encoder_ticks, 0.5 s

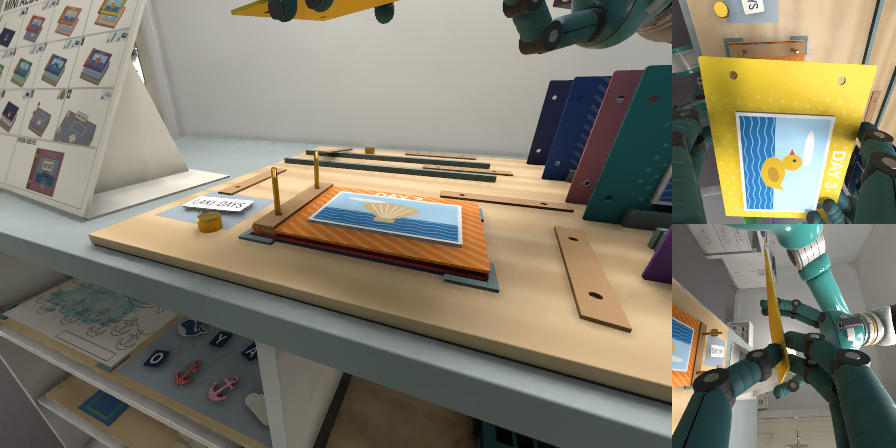R joints 108 67 -86 90 7 76 75, 445 -41 979, -55 84 0, 0 1 100, 0, tips 0 -8 144, 12 7 146, -12 5 145. L joints 147 67 -90 122 -67 75 71, 420 67 962, 12 -13 -98, 96 -22 15, 126, tips 0 75 146, 12 -71 147, -12 -71 147. Torso joints 345. Base. Head 13 25. Camera 180 21 898, 88 21 -42, 23 -97 0
3282,2807,1074,3069,2127,2917,2905,0,0,-8,144,12,7,146,-12,5,145,3720,2807,1028,3433,1284,2903,2856,126,0,75,146,12,-71,147,-12,-71,147,345,0,0,2048,2199,2331

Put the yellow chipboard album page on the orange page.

3282,2807,1075,3070,2127,2917,2905,0,0,-9,144,12,8,146,-12,6,146,3720,2807,1028,3433,1284,2903,2856,107,0,60,149,12,-57,148,-12,-59,149,345,0,0,2048,2199,2331
